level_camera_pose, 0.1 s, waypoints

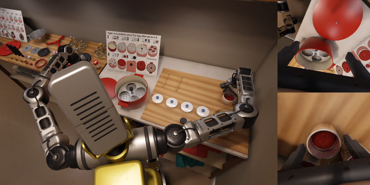R 464 900 567, 0 100 0, -36 0 93, 90. L -392 734 686, 31 95 -2, 5 0 100, 110. Base. Camera 964, -9 81 58, 99 12 0
R616725392500600500464500593090 L402683422531595498505500600110 B500500500

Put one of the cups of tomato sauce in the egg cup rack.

R616727392500600500465500594090
